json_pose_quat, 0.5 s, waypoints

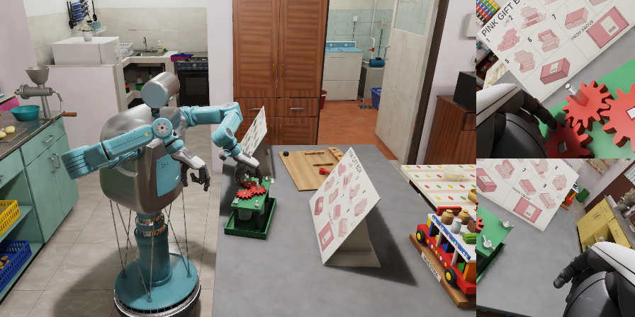R 490 -331 245, 0 1 -100, 100 0 0, 42, tips 15 8 125, 15 86 125, 6 43 74. L 571 -51 138, 1 -1 -100, -90 -44 0, 43, tips 15 -7 124, 15 -87 126, 6 -44 74. Base. Camera 1095 -1307 854, -38 83 -41, 91 41 -1
{"right": {"position": [0.490, -0.331, 0.245], "rotation": [0.001, -0.708, -0.706, -0.004], "gripper": 0.042, "thumb": [0.015, 0.008, 0.125], "index": [0.015, 0.086, 0.125], "middle": [0.006, 0.043, 0.074]}, "left": {"position": [0.571, -0.051, 0.138], "rotation": [0.004, 0.848, -0.530, 0.006], "gripper": 0.043, "thumb": [0.015, -0.007, 0.124], "index": [0.015, -0.087, 0.126], "middle": [0.006, -0.044, 0.074]}, "base": [0.000, 0.000, 0.000]}

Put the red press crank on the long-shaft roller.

{"right": {"position": [0.496, -0.356, 0.243], "rotation": [0.001, -0.703, -0.711, -0.004], "thumb": [0.015, 0.007, 0.125], "index": [0.016, 0.086, 0.125], "middle": [0.006, 0.043, 0.075]}, "left": {"position": [0.570, -0.043, 0.164], "rotation": [0.004, 0.844, -0.536, 0.006], "gripper": 0.041, "thumb": [0.015, -0.008, 0.124], "index": [0.015, -0.086, 0.125]}}
